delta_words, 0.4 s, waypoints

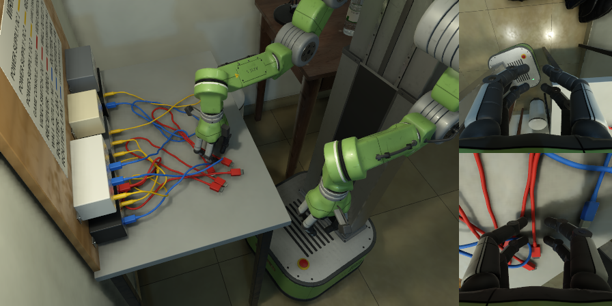R -45 825 668, -2 100 0, 56 1 83, 26, tips 19 -20 146, 18 22 146, -18 22 147, -18 -21 146. L 219 790 417, -1 100 0, -98 -1 -20, 20, tips 18 18 147, 18 -18 147, -18 -18 147, -18 18 147. Base. Camera 841, 0 78 63, 100 0 0

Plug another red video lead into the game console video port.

R right 2 up 6 near 1 tipright 1 open 6t498494502i500500500m500500499r500497501 L right 0 tipaway 0 open 1t500499500i500499501m500500500r500501500 B500500500
